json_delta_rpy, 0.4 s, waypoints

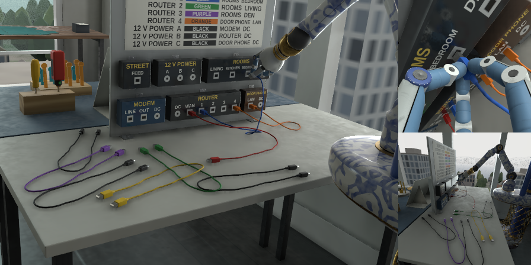R 677 103 1009, 78 11 -61, -60 -15 -79, 6, tips 0 -6 145, 12 6 146, -12 4 146. Base. Camera -709 979 1315, 85 -41 -32, -41 -91 7

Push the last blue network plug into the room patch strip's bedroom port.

{"arm": {"position": {"x": 7.6, "y": -0.2, "z": -0.9}, "rotation": {"roll": 0.0, "pitch": 0.0, "yaw": -0.1}, "grip": 0.06, "thumb": {"thumb_x": 0.0, "thumb_y": 2.9, "thumb_z": -1.8}, "index": {"index_x": -28.0, "index_y": -8.1, "index_z": -19.0}, "middle": {"middle_x": 29.9, "middle_y": -5.1, "middle_z": -19.0}}}
